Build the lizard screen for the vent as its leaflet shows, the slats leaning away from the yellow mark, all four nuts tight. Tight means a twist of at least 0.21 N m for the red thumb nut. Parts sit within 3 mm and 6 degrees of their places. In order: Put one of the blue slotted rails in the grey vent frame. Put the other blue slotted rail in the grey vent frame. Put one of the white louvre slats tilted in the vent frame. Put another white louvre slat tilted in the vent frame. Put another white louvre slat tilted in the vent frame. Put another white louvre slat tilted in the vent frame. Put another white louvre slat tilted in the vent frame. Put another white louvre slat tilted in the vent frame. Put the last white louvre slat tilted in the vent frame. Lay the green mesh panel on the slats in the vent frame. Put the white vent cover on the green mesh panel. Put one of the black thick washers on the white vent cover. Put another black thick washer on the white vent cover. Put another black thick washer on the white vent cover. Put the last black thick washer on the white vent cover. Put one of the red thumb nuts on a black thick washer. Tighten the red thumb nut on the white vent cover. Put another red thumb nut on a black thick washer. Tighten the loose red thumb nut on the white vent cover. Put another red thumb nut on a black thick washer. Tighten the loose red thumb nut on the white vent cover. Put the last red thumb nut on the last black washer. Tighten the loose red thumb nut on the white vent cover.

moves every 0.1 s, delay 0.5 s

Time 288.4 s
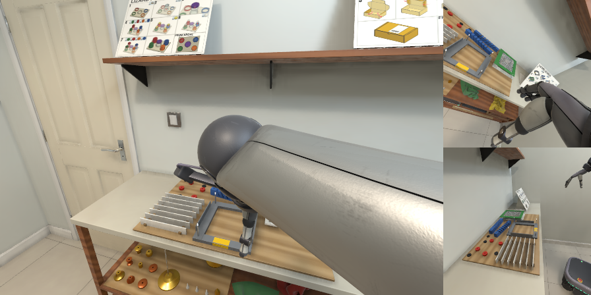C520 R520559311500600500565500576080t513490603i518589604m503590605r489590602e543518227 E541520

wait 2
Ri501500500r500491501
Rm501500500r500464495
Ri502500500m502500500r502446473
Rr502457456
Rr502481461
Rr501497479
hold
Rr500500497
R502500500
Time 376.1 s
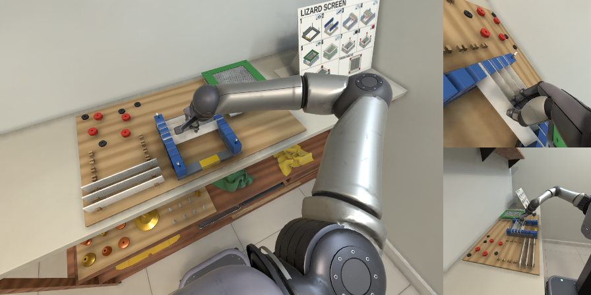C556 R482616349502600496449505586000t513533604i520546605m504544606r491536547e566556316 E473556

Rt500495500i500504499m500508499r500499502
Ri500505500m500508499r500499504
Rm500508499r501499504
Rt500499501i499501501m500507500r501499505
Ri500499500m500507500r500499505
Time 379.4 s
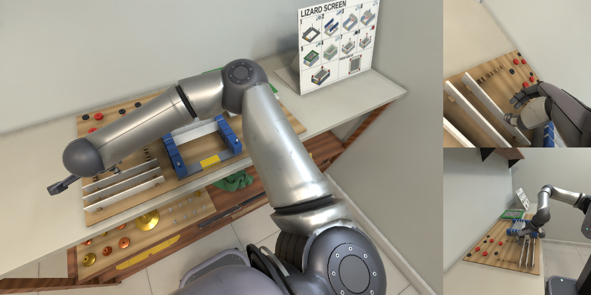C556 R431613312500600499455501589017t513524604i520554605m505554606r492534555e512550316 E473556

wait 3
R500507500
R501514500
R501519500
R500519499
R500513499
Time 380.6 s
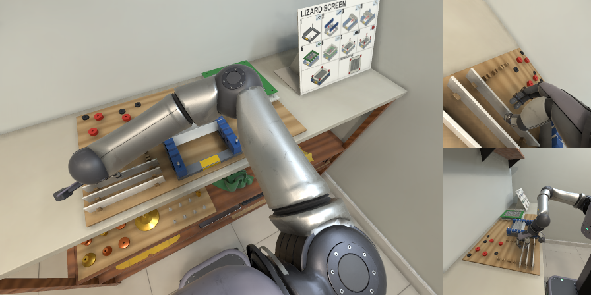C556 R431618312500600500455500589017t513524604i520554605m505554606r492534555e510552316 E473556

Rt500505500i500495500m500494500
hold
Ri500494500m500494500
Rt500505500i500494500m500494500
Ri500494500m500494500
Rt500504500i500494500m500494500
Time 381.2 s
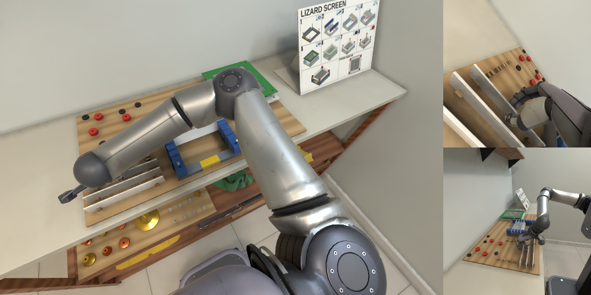C556 R431621312500600500455500589017t513524604i520554605m505554606r492534555e510553316 E473556

Rt500501499i500498499m500498499
Rt500507497i499497498m500497497
Rt501513495i498495497m500495496r500500498
R500500499t502516494i498496497m499494496
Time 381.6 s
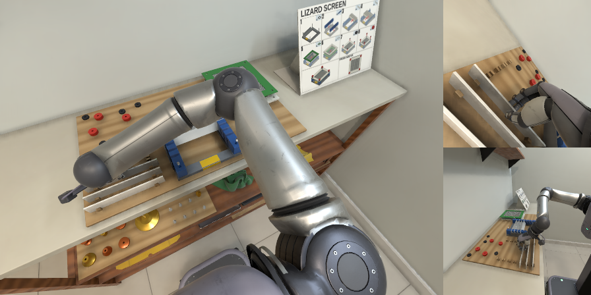C556 R431621312500600500455500589005t513530605i520548606m505547606r492534555e510553316 E473556

R500498499i499496497m499495497r500500497
R500495499t502515495i499493497m499493498
R500487499m500493497r500500498e503497500
R500475499i498492497m500492497r500500498e505490499
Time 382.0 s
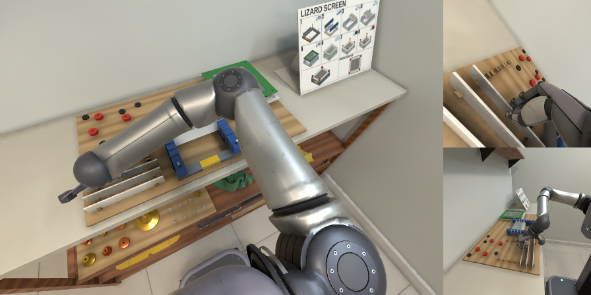C556 R431621312500600500455500589000t513530604i520543606m505544605r492534555e510553316 E473556

R501463500e509485499
R504452502499500500500m499492496r500500498e512479498
R511453507497500499500e520481501
R524463517494500497500r500501498e531486506
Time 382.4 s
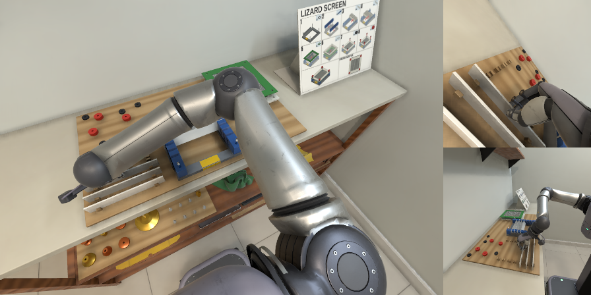C556 R431621312500600500455500589000t513533604i520545605m505545605r492534552e510553316 E473556

R535476525491500495500e540494510
R542488531489500494500e545501511
R545495533488500494500e547505510
R546498534488500494500r500501499e546508508
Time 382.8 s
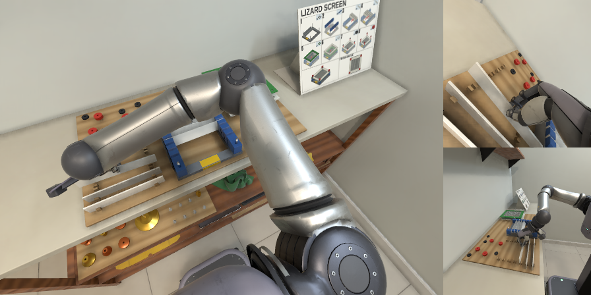C556 R431611312500600500455500589000t513532604i520544606m506544606r492534550e512549316 E473556

R547499534488500494500e544508506
R547500534488500494500e541509504
R547500534488500494500e538509502
R547500534488500494500e535508500
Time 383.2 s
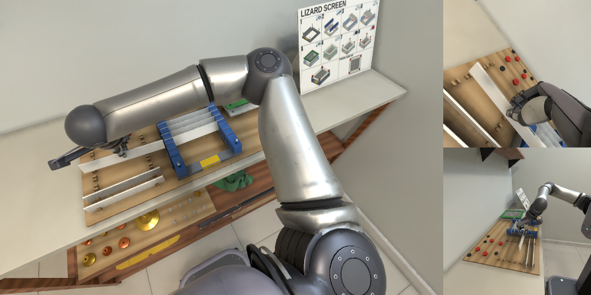C556 R442601320505599490455511589000t513532604i520544606m505544606r492535548e527546319 E473556

R547500534488500494500e531509499
R547500534489500493500e526510499
R544503532489500494500
R540508529490500494500
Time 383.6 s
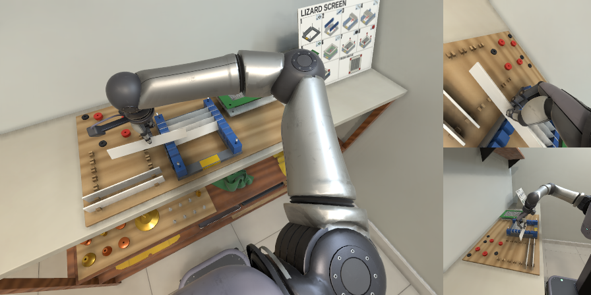C556 R457601330511597477457526586000t513532604i520544606m505544606r492536547e540549320 E473556

R530512522492500496500
R518515513
R508513505
R502508501500500499500
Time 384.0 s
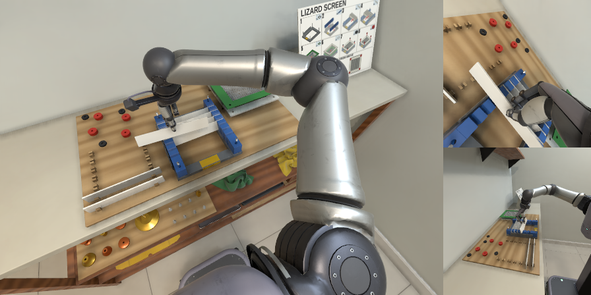C556 R472601341517592465459539582000t513532604i520544606m505544606r492536547e549552320 E473556

hold
R500501499
hold
hold
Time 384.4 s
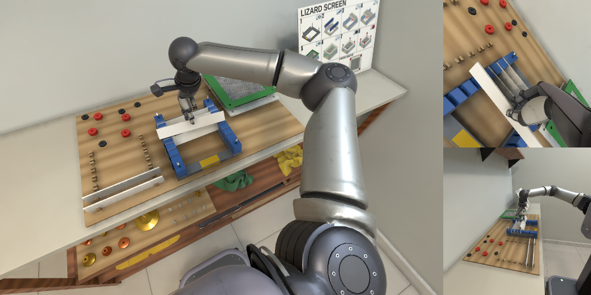C556 R482605348521588457460548578000t513532604i520544606m505544606r492536547e552554320 E473556

hold
R500502497502497500500
R500504496504494499500
R500504496504494499500
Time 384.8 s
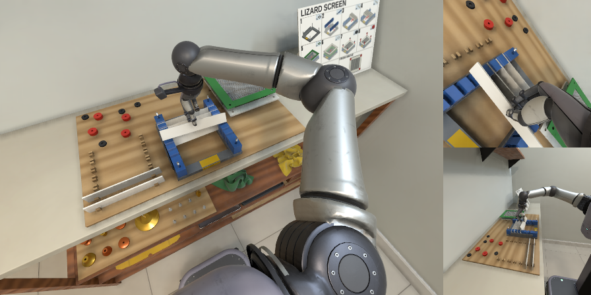C556 R482606348522588457461548578000t513532604i520544606m505544606r492536547e552555320 E473556

hold
hold
R499500499501500500500
hold
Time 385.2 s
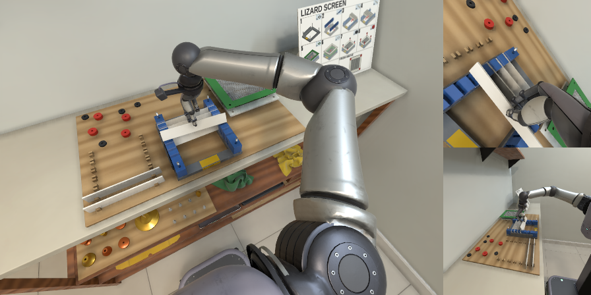C556 R482607348522588458460547578000t513532604i520544606m505544606r492536547e552555320 E473556

hold
R500502498
R500504498
R501507497
R501507496
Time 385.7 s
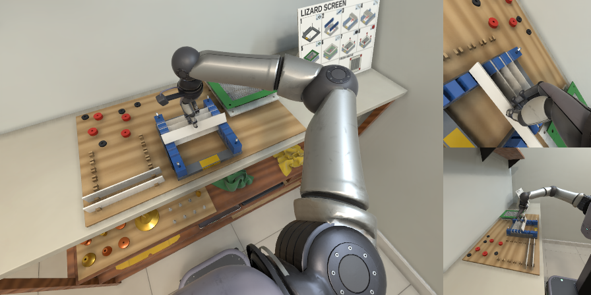C556 R482608348525589462457545578000t513532604i520544606m505544606r492536547e553555320 E473556

hold
hold
hold
hold
R500500498502500500500
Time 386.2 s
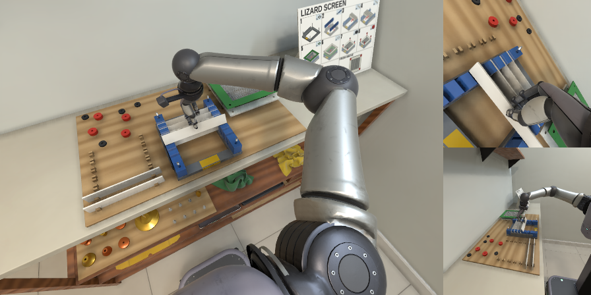C556 R483609347525589462457545578000t513532604i520544606m505544606r492536547e553555320 E473556

R500501497505500502500
R501502496508500503500
R502504495511500505500e517505496
R502504494513500506500
R502504494514500507500
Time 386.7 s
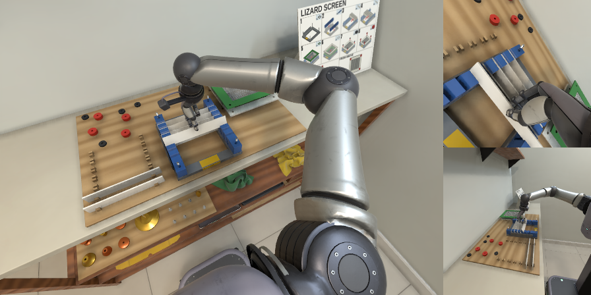C556 R483611347524589462457545578000t513532604i520544606m505544606r492536547e554555320 E473556

R502503494515500507500
R502504494515500508500
R502505494515500508500
R502506493514500507500
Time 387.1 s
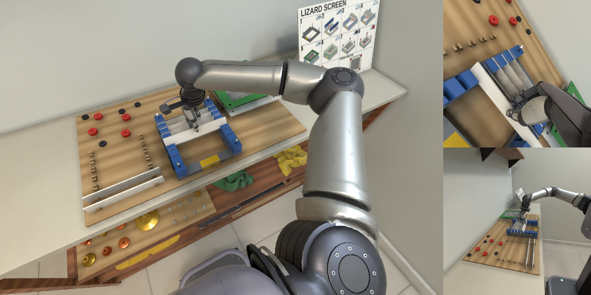C556 R483612346522592469456538581000t513532604i520544606m505544606r492536547e556556319 E473556

R502506494512500506500
R501505495509500504500
R500503496506499503500
hold
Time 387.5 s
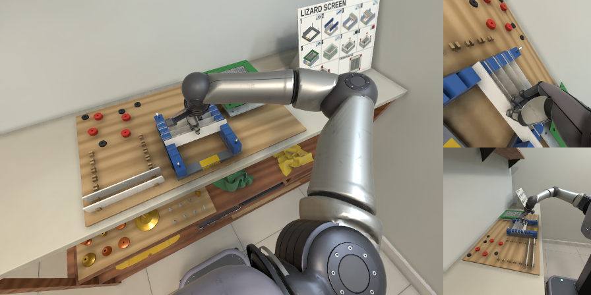C556 R484613345515598484454521586000t513533604i520544606m505544606r492536547e562557318 E473556

Rt501513495m499491495
hold
hold
R500500498t501509497i499494498m500493497
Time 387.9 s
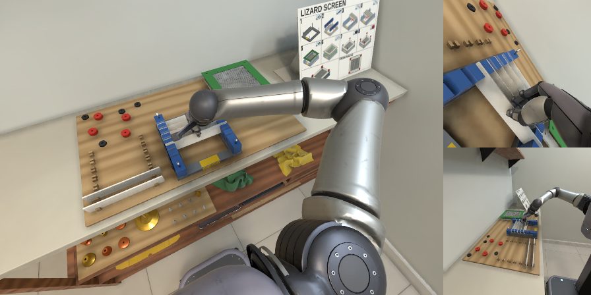C556 R484615344508600497453506588000t513533604i520545606m505544606r492536547e567559316 E473556

R501500497t500503499i500498499m500498499
Rt500499500i500501500m500501500
Rt500497500i499502500m500502500
Rt500496500i500502499m500502499
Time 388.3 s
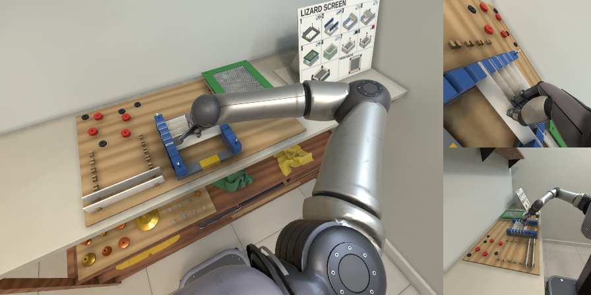C556 R484616344507600500452503588000t512533604i520545606m504545606r492536547e568559316 E473556

Rt500495500i500503499m500503499
Rt500495500i500506499m500507498r500499504
Rr500498505
Ri500503500m501507499r500498505
Rt500497500i500502500m501508500r500499504
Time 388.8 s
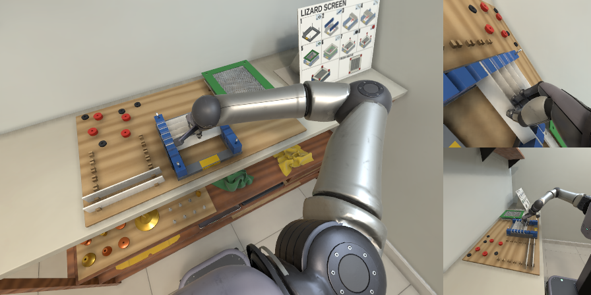C556 R485616343507600500452503588004t512531604i520548606m505548607r492536547e568559315 E473556

R498497502t500498501m501508501r500500503
R497494503m501509501
R493487502m501508502
R489480499r500500501
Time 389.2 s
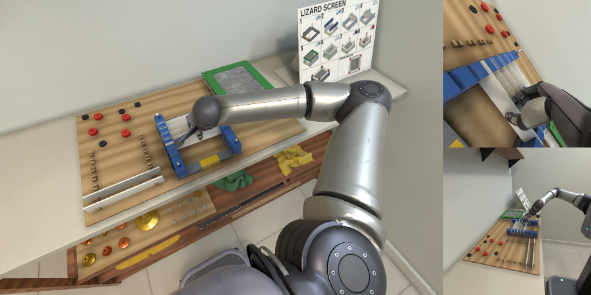C556 R485616343506600500452503588013t512526604i520554605m505551604r492534552e568559316 E473556

R480478489500501501500m500501501
R470482478m499496500e475491509
R462488470m499495500e466492512
R457494465500501501500
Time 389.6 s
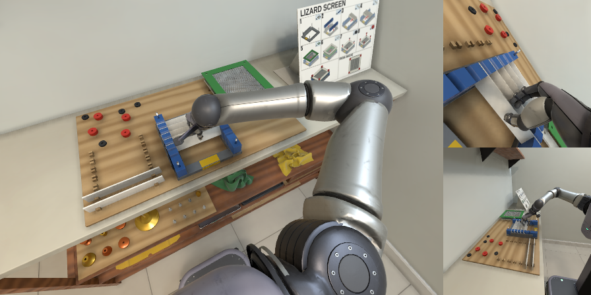C556 R484614344506600500452503588019t512524605i520555605m506558604r492534555e568558315 E473556

R455497464500501502500m500498500
R454499462
R455500462500501502500e449495507
R454500462e447495504
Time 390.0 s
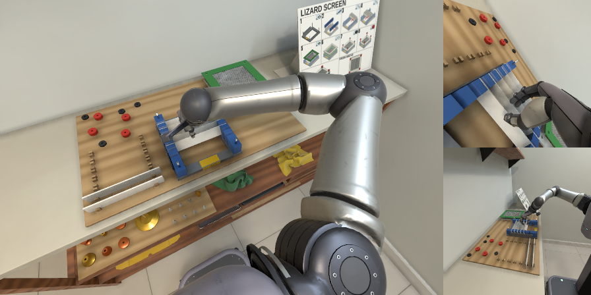C556 R478609340506600500453503588019t512524605i520555605m505558605r492534555e564556317 E473556

R455500462500501502500e446498501
R454499462e446497498
R455499462500501502500e447498495
R455500463e447499492
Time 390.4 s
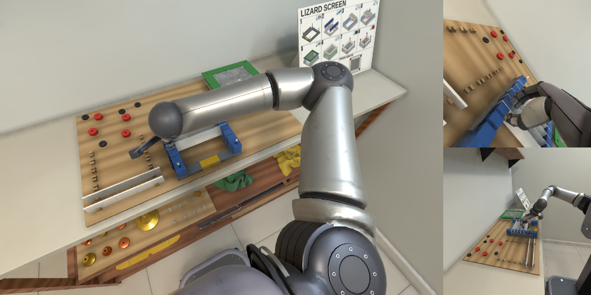C556 R464608329504600500453502588018t512524605i520555605m505555605r492534555e550553320 E473556

R459506466500501502500e451502490
R465512470e457506490
R474515478
R484515486500500501500
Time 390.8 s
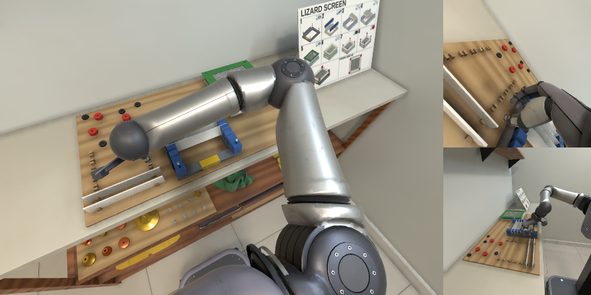C556 R450608317503600500454501589018t512524605i520555605m505555605r492534555e533552321 E473556

R492511493
R497506496
hold
hold
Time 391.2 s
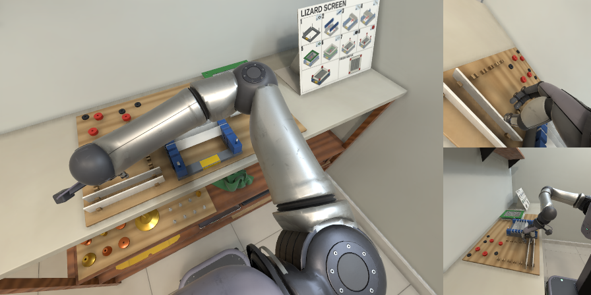C556 R438610307501600500455501589018t512524605i520555605m505555605r492534555e517552319 E473556

R499500499
hold
hold
R500506500
